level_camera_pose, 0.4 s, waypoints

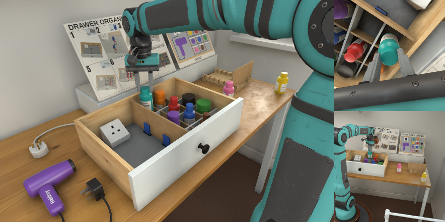R -91 342 702, 0 100 0, -100 0 1, 33. Base. Camera 500, -2 53 85, 100 4 0
R477586426500600500400500501033 B500500500

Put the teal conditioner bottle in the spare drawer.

R477599425500600500400500501000
